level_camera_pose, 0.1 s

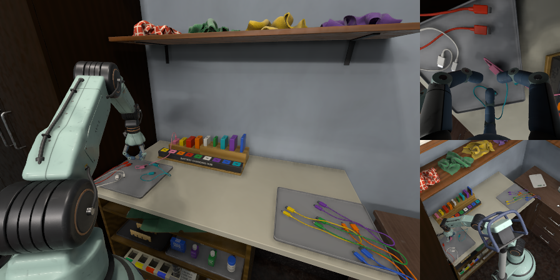R -375 483 872, 0 100 -1, 93 0 38, 28, tips 0 -22 133, 19 11 132, -19 11 133. Base. Camera 551, 0 40 92, 100 0 0
R406621468500600499593500538028t500500500i500500500m500500500 B500500500

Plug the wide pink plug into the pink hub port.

hold
